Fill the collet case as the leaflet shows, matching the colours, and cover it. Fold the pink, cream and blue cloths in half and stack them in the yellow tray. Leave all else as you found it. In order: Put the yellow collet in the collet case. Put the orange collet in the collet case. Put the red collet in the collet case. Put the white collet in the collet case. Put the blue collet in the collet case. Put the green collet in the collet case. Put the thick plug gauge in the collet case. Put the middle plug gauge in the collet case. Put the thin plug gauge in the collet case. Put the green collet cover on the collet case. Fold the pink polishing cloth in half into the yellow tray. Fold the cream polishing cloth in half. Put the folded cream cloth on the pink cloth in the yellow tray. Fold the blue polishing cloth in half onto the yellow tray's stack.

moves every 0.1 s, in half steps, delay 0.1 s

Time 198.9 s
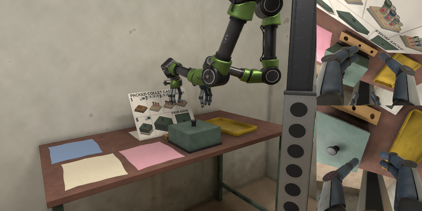C511 R566565581499600500557500582048t500467645i512532646m488532646e660529585 L527565609500600500557500582049t500534646i512467647m488467647e568521526

B498528488
B498534486
B498540483
B498546480
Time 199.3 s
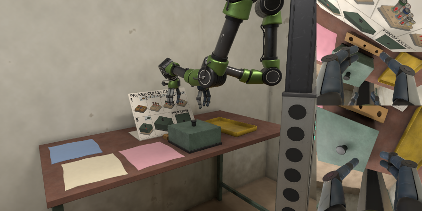C511 R561566573500600500560500580048t500467645i512532646m488532646e656529575 L523565602500600500560500580049t500534646i512467647m488467647e562521519

B497551477
B497555475
B497559474
R499498496 B498563473
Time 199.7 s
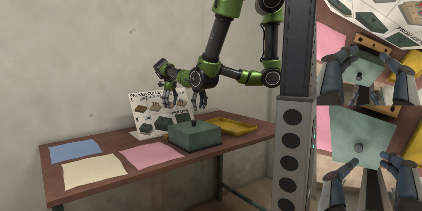C511 R553566559500600500566500575048t500467645i512532646m488532646e648529556 L516565591500600500566500575049t500534646i512467647m488467647e550521506

B498566471
B497568470
B497570469
B497570469
